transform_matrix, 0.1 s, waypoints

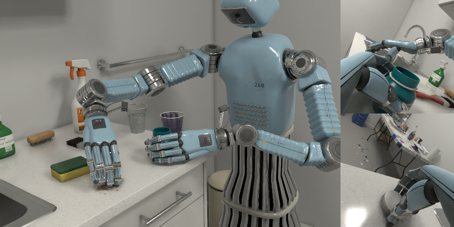R 754 -79 17, 0 0 -100, 57 82 0, 52, tips 17 66 128, 24 136 127, 6 134 127, -11 130 123, -28 148 106. L 550 -71 39, -2 -94 -34, -98 9 -19, 90, tips 16 -36 127, 25 -142 127, 6 -142 127, -11 -143 122, -28 -145 106. Camera 1334 595 420, -75 -60 -27, -62 79 -4
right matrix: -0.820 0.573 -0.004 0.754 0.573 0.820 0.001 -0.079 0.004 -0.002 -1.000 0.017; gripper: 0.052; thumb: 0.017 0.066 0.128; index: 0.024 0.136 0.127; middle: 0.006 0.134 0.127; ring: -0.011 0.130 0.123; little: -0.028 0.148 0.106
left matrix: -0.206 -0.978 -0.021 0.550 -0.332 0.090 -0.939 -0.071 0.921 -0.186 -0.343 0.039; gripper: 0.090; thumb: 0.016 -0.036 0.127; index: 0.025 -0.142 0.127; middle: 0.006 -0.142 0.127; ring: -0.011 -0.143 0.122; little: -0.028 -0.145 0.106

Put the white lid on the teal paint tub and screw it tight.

right matrix: -0.813 0.583 -0.004 0.755 0.583 0.813 0.000 -0.080 0.003 -0.002 -1.000 0.017; gripper: 0.038; thumb: 0.018 0.082 0.125; index: 0.022 0.124 0.128; middle: 0.006 0.123 0.126; little: -0.028 0.149 0.106
left matrix: -0.201 -0.979 -0.015 0.550 -0.341 0.084 -0.936 -0.071 0.918 -0.183 -0.351 0.039; gripper: 0.087; thumb: 0.016 -0.039 0.127; index: 0.025 -0.139 0.127; middle: 0.006 -0.139 0.127; ring: -0.011 -0.140 0.122; little: -0.028 -0.142 0.106
